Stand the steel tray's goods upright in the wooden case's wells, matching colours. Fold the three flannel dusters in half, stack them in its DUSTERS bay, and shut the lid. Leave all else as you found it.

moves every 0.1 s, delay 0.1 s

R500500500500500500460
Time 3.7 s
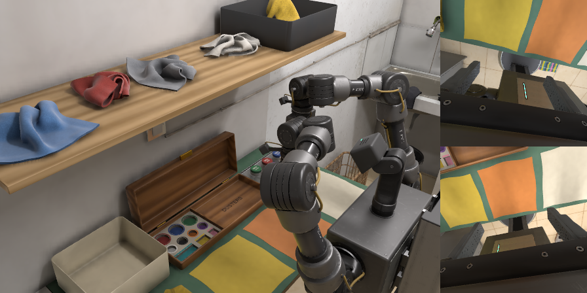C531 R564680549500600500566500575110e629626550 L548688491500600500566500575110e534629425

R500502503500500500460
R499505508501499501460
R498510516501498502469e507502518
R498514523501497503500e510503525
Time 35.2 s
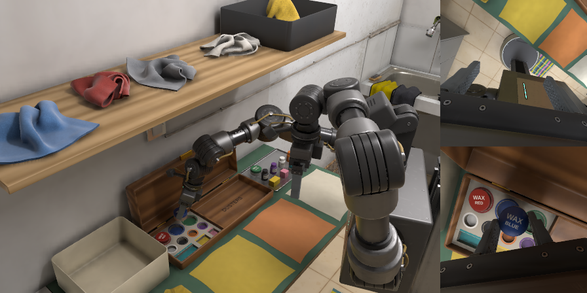C531 R460744536466594503511500599048e538665559 L548653461500600500532500595110e560594394

R492512493
R497514497
R499511499
R500506500
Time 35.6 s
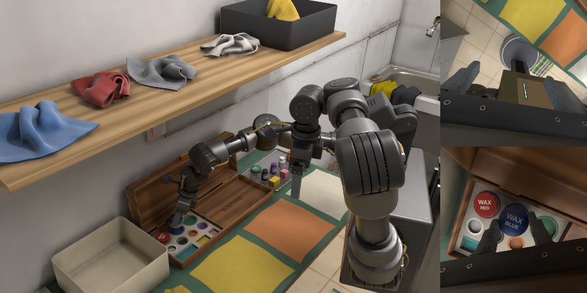C531 R458749534466594503511500599048e537670555 L548653461500600500532500595110e560594394

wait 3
R500500500
hold
R501500500
R501500500
hold
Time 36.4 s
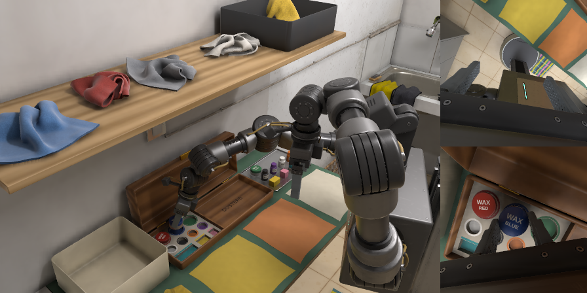C531 R458750534466594503510500599048e537670555 L548653461500600500532500595110e560594394

hold
R500501500
R500503500
R500505500
R500505500
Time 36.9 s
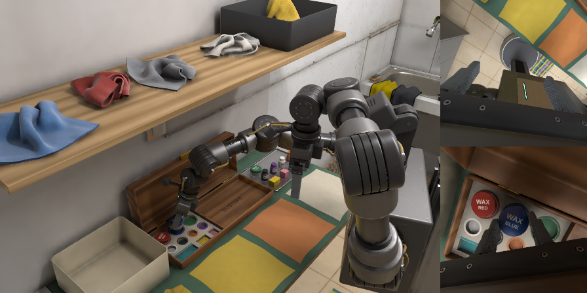C531 R458750534466594503511500599048e537671555 L548653461500600500532500595110e560594394

R501505500
R501505500
R500505500
R500505500
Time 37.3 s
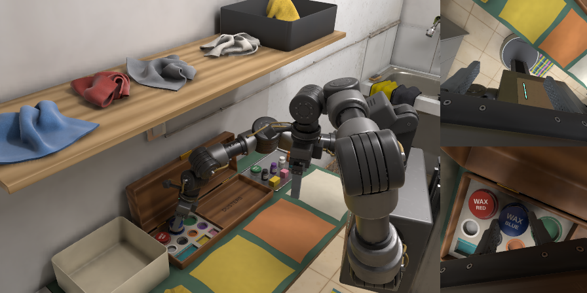C531 R458752534466594503511500599048e537672555 L548653461500600500532500595110e560594394

R500505499
R501505500
R501505500
R500505500
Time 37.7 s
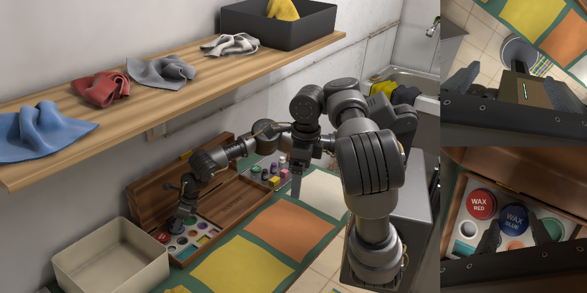C531 R458755534466594504511500599048e537674555 L548653461500600500532500595110e560594394

R500505500
R500505500
R500505500
R500505500e500499499
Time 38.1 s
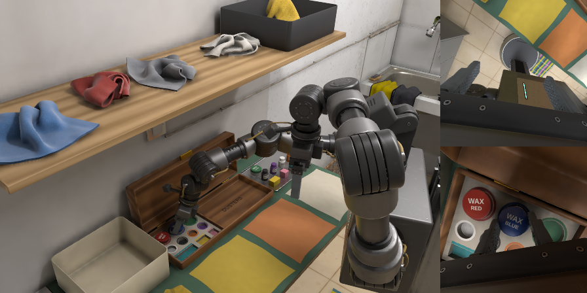C531 R458757534466594503511500599048e536676555 L548653461500600500532500595110e560594394

R500504500
hold
R500500500
hold
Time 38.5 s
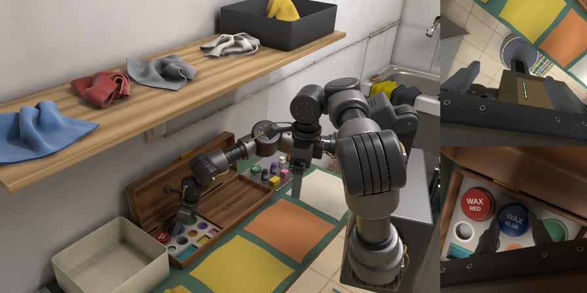C531 R458758534466594504511500599048e536675554 L548653461500600500532500595110e560594394

hold
hold
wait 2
R501500500500500500510
R501500500500500500506
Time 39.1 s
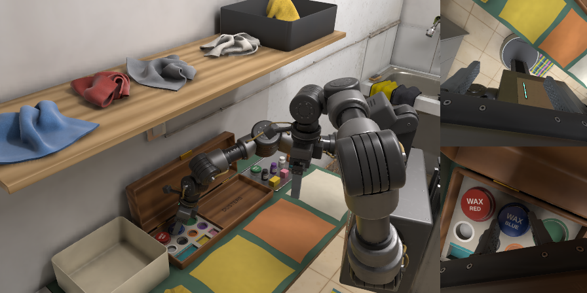C531 R458758534466594503511500599048e536675554 L548653461500600500532500595110e560594394

hold
hold
hold
hold
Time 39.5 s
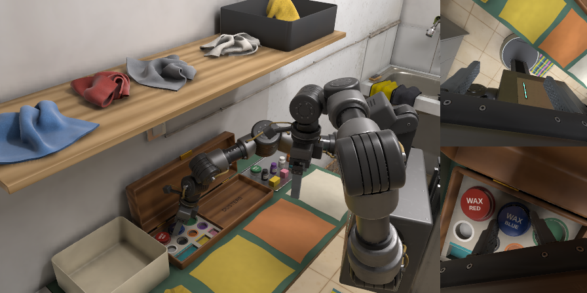C531 R458758534466594503511500599054e537675555 L548653461500600500532500595110e560594394

R500494500
R500487500
R500479500
R501474500
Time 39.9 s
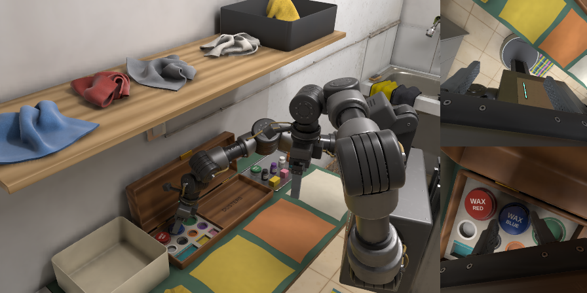C531 R458753534466594503511500599054e537672555 L548653461500600500532500595110e560594394

R503474502
R506479505
R511486511
R516492516500501499500
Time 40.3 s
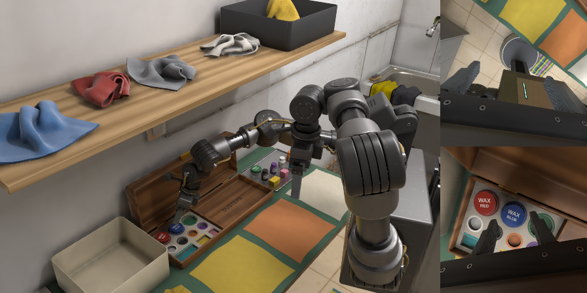C531 R461744536466594503510500599054e539665560 L548653461500600500532500595110e560594394

R523496523
R529499527500501499500e515488541
R534500532
R537500534500501499500
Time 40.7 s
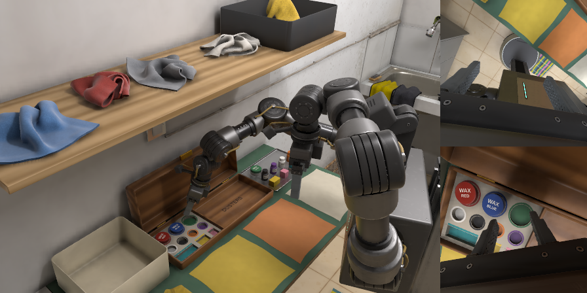C531 R472743548467594505512499599054e544661577 L548653461500600500532500595110e560594394

R537500535499501498500
R537501535499501498500
R537500536500501498500e527494539
R536500536500501498500
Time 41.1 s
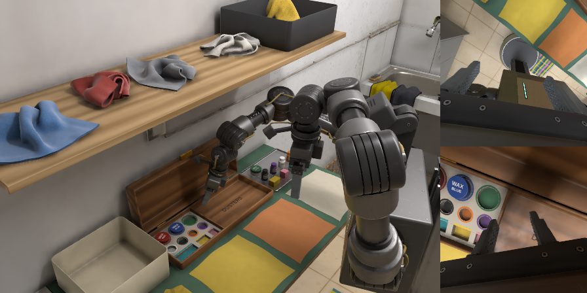C531 R488743563468595504514500599054e555659596 L548653461500600500532500595110e560594394

R535499537
R534500538500501499506
R533500539500502499500e534498532
R533501539500502498500e536497530
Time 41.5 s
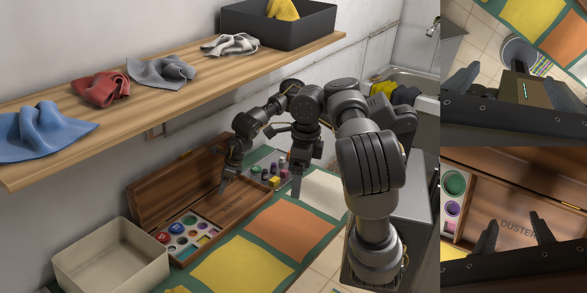C531 R503743579469595505515500599060e569658611 L548653461500600500532500595110e560594394

R532500539
R532500540500501498500
R531500541
R530500542500501499500
